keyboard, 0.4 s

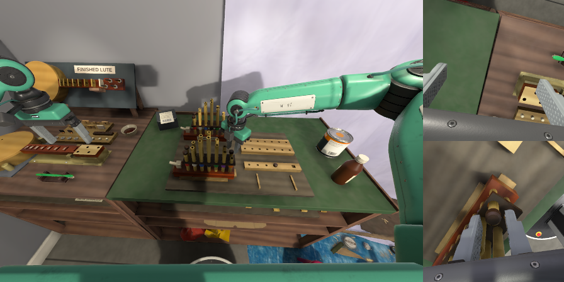R 91 447 415, 0 100 -1, 67 -1 -74, 29. L -468 325 341, 0 100 0, -100 0 -1, 110. Base. Camera 1526, 0 70 72, 100 0 0

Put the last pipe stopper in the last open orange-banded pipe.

R> d51 r6 w1 q8
